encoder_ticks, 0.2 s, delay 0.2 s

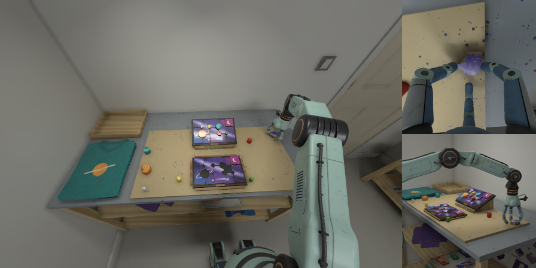R joints 26 59 46 4 67 100, 598 -299 38, 0 0 -100, -61 -79 0, 49, tips 0 -33 147, 29 17 147, -27 15 146. Torso joints 270. Base. Camera 52 205 678, 68 -4 -74, -6 -100 0
2342,2720,2576,2091,2809,3190,49,0,-33,147,29,17,147,-27,15,146,270,0,0,2048

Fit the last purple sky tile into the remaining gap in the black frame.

2334,2676,2647,2091,2781,3196,30,0,-29,146,25,14,146,-24,14,146,270,0,0,2048
